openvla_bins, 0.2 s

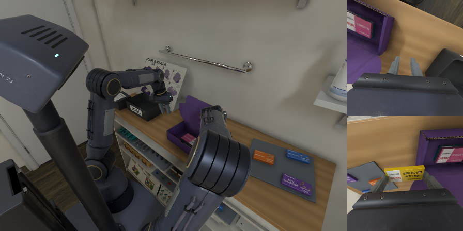R 205 129 764, 32 57 76, -71 -38 59, 96. L -45 -22 981, 21 79 58, -86 -13 49, 30. Base. Camera 1433, -3 -82 -58

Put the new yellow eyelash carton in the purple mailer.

101 113 150 128 133 131 201 128 128 128 128 128 128 69 128 128 128
